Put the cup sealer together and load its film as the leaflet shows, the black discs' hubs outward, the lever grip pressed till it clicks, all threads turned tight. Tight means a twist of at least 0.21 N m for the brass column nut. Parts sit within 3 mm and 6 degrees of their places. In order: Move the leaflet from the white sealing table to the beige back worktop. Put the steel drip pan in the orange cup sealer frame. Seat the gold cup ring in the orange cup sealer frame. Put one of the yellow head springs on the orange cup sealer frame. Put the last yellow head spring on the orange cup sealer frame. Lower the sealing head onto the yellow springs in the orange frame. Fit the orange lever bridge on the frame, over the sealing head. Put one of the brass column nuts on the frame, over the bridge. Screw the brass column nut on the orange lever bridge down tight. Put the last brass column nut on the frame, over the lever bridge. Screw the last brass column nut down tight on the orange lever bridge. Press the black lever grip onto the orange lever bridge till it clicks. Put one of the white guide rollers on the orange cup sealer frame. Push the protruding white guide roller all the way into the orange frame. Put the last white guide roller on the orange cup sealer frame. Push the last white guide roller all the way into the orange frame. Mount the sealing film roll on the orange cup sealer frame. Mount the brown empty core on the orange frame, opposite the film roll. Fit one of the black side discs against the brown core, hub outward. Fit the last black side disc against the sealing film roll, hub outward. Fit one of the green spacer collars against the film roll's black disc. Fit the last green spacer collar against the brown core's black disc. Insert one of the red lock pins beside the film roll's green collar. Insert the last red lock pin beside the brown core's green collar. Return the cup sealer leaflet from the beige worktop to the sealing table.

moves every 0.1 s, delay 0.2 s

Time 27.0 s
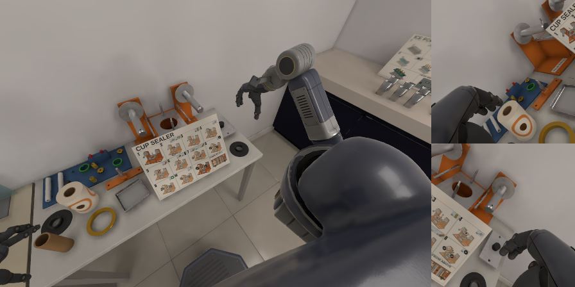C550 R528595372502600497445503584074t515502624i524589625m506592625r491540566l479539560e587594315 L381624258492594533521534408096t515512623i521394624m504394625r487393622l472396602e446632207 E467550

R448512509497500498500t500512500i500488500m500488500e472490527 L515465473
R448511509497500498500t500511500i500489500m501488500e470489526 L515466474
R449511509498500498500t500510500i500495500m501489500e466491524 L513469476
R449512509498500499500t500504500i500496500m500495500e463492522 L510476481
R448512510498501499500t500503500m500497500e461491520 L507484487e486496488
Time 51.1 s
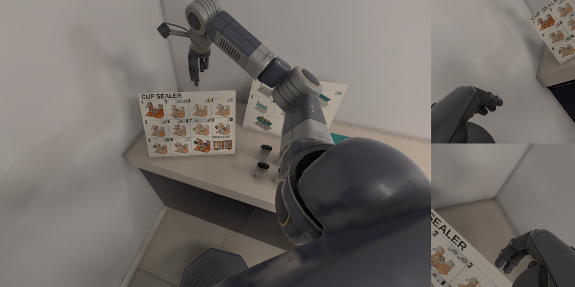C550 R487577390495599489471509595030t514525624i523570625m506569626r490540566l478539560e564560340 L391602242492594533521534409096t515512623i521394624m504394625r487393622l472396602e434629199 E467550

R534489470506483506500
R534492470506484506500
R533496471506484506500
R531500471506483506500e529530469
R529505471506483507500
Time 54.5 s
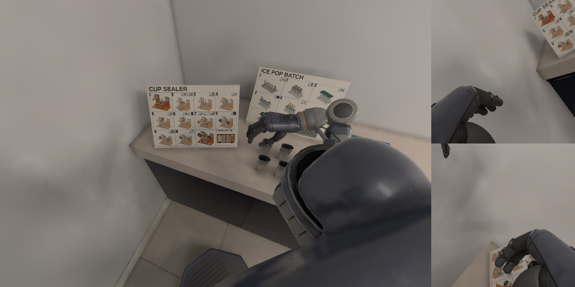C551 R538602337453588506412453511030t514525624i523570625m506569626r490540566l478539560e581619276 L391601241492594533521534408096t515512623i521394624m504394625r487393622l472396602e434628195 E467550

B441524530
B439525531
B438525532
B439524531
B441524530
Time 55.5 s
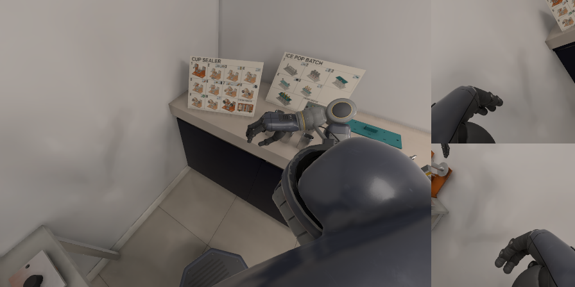C550 R538602339454588506412453511030t514525624i523570625m506569626r490540566l478539560e582619279 L391602242492594534521535409096t515512623i521394624m504394625r487393622l472396602e434629198 E467550

B482508509
B491504505
B497504502
B498510504
B495519508
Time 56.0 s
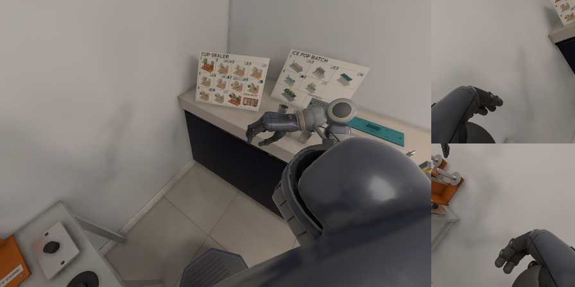C550 R537602338453588506412453511030t514525624i523570625m506569626r490540566l478539560e581619281 L390601242492594534521535409096t515512623i521394624m504394625r487393622l472396602e433629201 E467550

B492529513
B489538517
B487546520
B485552523
B483557525
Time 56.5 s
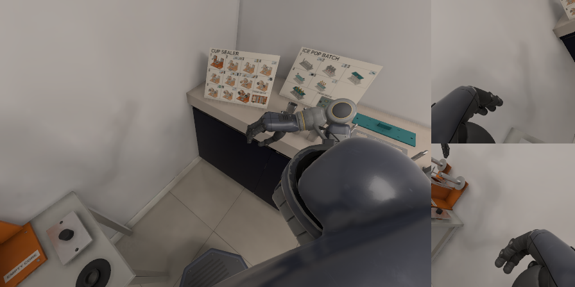C551 R537602337453588506412453511030t514525624i523570625m506569626r490540566l478539560e578619277 L390601241492594533521534408096t515512623i521394624m504394625r487393622l472396602e431628196 E467550

B482561527
B482563528
B481563528
B481563528
B482561527
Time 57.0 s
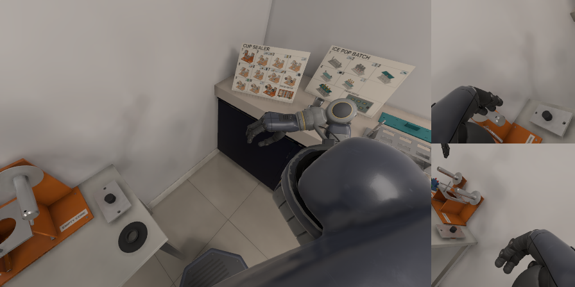C550 R538602338453588506412453511030t514525624i523570625m506569626r490540566l478539560e579619277 L391601242492594533521534408096t515512623i521394624m504394625r487393622l472396602e431628196 E467550

B484557525
B485552523
B487546520
B489538517
B492529513
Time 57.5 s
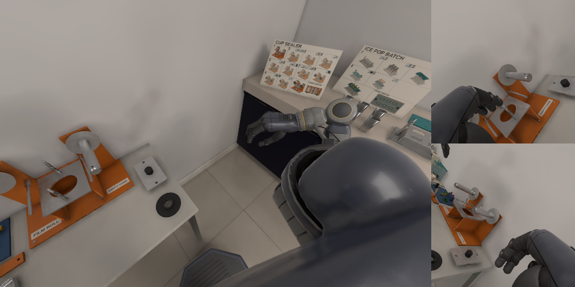C550 R538602338454588506412453511030t514525624i523570625m506569626r490540566l478539560e580619279 L391602242493594534522534409096t515512623i521394624m504394625r487393622l472396602e433629198 E467550

B494520509
B497511505
B501506502
B508509503
B517518506
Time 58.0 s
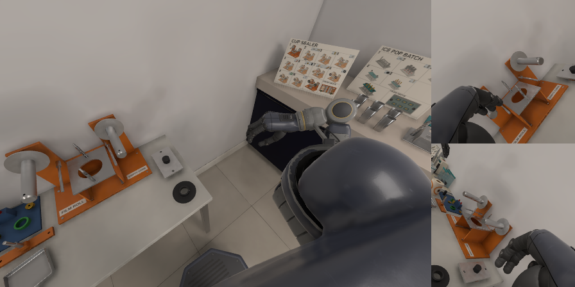C550 R538602339454588506412453511030t514525624i523570625m506569626r490540566l478539560e582619281 L391602243492594534521534409096t515512623i521394624m504394625r487393622l472396602e434629201 E467550

B525529510
B532538513
B536543515
B539546515
B539547515
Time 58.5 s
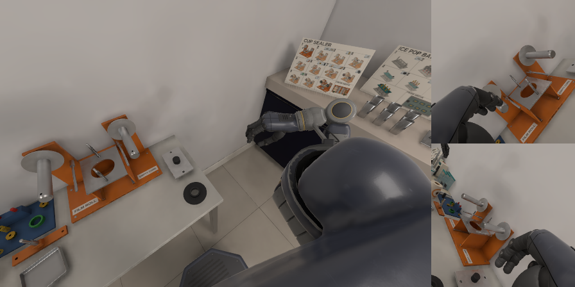C550 R537602338453588506412453511030t514525624i523570625m506569626r490540566l478539560e577619280 L390601242492594533521534409096t515512623i521394624m504394625r487393622l472396602e429628199 E467550

B538545515
B534540514
B529534512
B522526509
B514517506
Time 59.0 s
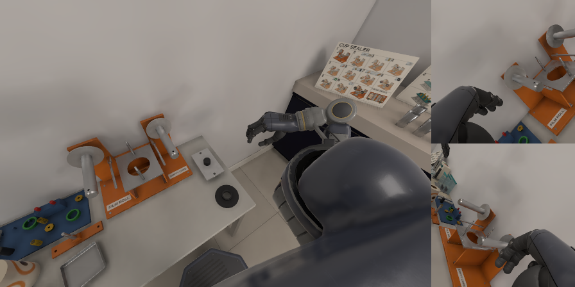C550 R538602338454588506412453511030t514525624i523570625m506569626r490540566l478539560e582619279 L391602242493594533521534408096t515512623i521394624m504394625r487393622l472396602e434628199 E467550

hold
hold
hold
hold
hold
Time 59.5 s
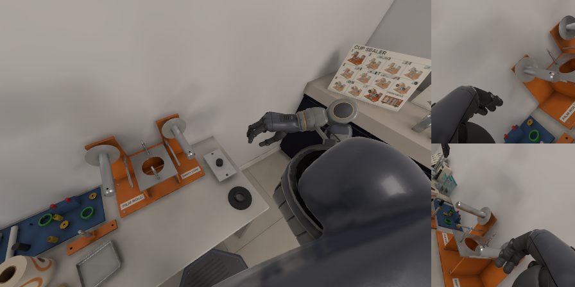C550 R538602338454588506412453511030t514525624i523570625m506569626r490540566l478539560e583619279 L391602242493594533521534409096t515512623i521394624m504394625r487393622l472396602e435628200 E467550

hold
hold
hold
hold
hold
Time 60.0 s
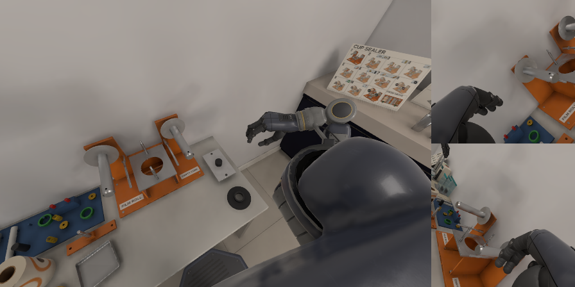C550 R538602338454588506412453511030t514525624i523570625m506569626r490540566l478539560e582619280 L391602242493594533521534409096t515512623i521394624m504394625r487393622l472396602e434628199 E467550

R500504499e500504500 L500504499e500504500
R499510499e500511500 L500511499e500511500
R500516499e500517500 L500517499e500517500
R500522499e498521499 L500522499e503521501
R501526499e496523498 L500525499e506522503
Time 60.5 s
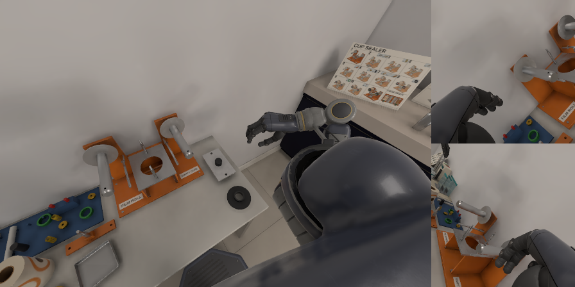C550 R537602338453588506412453511030t514525624i523570625m506569626r490540566l478539560e581621279 L391602242492594533521534409096t515512623i521394624m504394625r487393622l472396602e434630200 E467550

R501523499e498521499 L501523499e504521502
R500519499e500520500 L501520499e500520500
R500518499e501520501 L500519499e498520499
R500519499e501520500 L500520499e499520500
R501520499e500520500 L500520499e500520500
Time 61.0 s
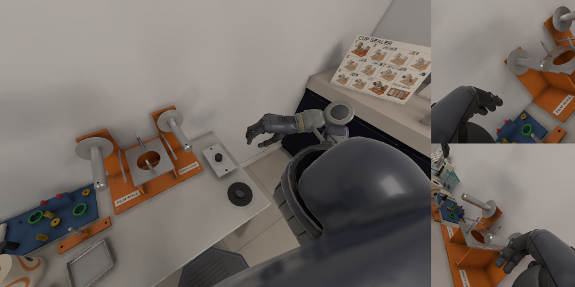C550 R537604338453588506412453511030t514525624i523570625m506569626r490540566l478539560e580621279 L391603242492594533521534409096t515512623i521394624m504394625r487393622l472396602e435630200 E467550

R501520499e500520500 L500520499e500520500
R500519499e500520500 L500519499e499520499
R500518499e501519501 L501518499e498520499
R500514499e504518502 L501514498e494518498
R500508499e504512502 L500508498e493512497
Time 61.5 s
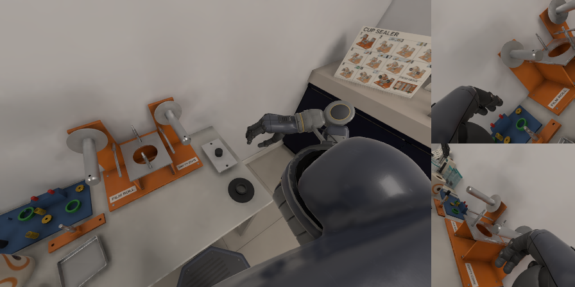C550 R537604338453588506412453511030t514525624i523570625m506569626r490540566l478539560e580621279 L390603242492594533521534409096t515512623i521394624m504394625r487393622l472396602e435630200 E467550

hold
hold
hold
hold
R501500499
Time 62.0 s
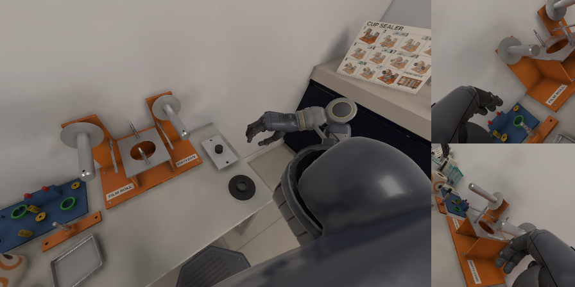C550 R537602338453588506412453511030t514525624i523570625m506569626r490540566l478539560e582619280 L390601242492594533521534409096t515512623i521394624m504394625r487393622l472396602e433628199 E467550

E509501
E532504
E565508
E592512
E603513
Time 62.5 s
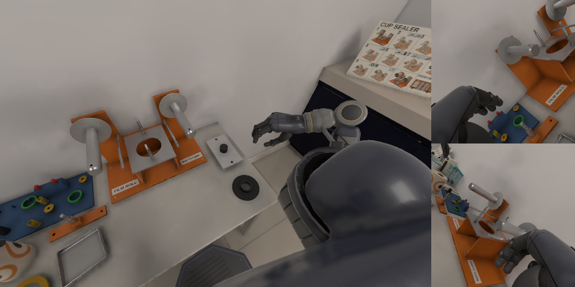C551 R550602334454588511414453521030t514525624i523570625m506569626r490540566l478539560e587619270 L393601255496594534511534407096t515512623i521394624m504394625r487393622l472396602e430628208 E474551

E593512
E565508
hold
hold
hold
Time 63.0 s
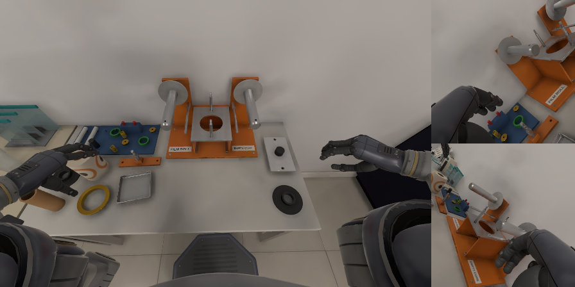C554 R590600305463588529431453555030t514525624i523570625m506569626r490540566l478539560e596618232 L414600301511594532470534411096t515512623i521394624m504394625r487393622l472396602e428627242 E499554

hold
L500500499
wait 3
Li501500500r500513502l500503502
Li502500500m501500500r500546492l502524507
Li502500500m502500500r502560468l506556494
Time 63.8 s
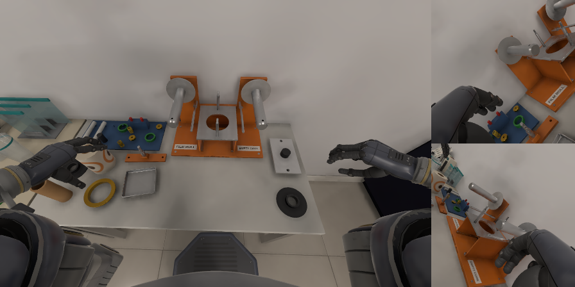C555 R591600304464588530432453557030t514525624i523570625m506569626r490540566l478539560e596618231 L415600302512594532469534411096t515512623i521394624m504394625r487394622l472396602e428627244 E500554

Lr503547450l507560465
Lr502519456l504535454
Lr501503477l501507469
Ll500499487
Lt500499501i500503501m500502500r500500498l501499495
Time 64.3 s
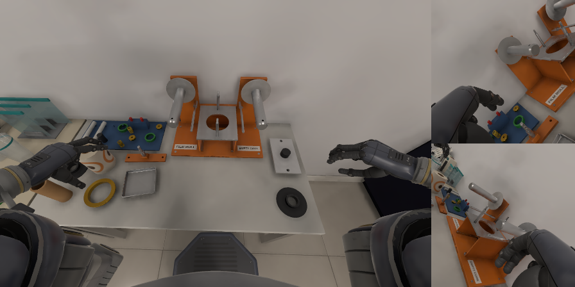C554 R591600304464588530432453557030t514525624i523570625m506569626r490540566l478539560e596618231 L415600302512594532469534411096t515512623i523394624m506394625r490460568l478462565e428627244 E500554

R502499503 Lt500490501i500513501m500510500r500500499
R504499510500501500500 Lt500488501i500514501m500512500
R506499513500502500500 Lt500486501i501511500m500512500
R506499513500502500500 Lt500487500i501510500m500512500
R504499508 Lt500487500i500511500m500512500
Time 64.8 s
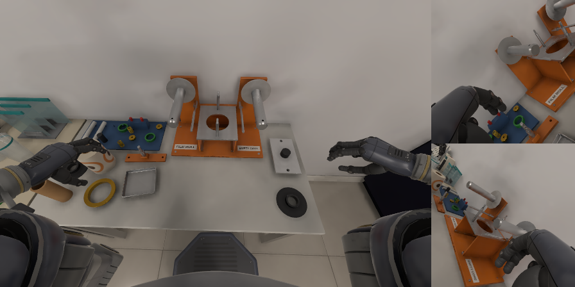C554 R593600308464588530433453558030t514525624i523570625m506569626r490540566l478539560e599617233 L415600302512594532469534411077t515500624i523409626m506406625r490460566l479461560e428627244 E500554

R501499503 Lt500488500i500511500m500512500
Lt500489500i500511500m500512500
Lt500490500i500512500m500512500
Lt500491500i500506500m500511500
Lt500496500i500505500m500505500
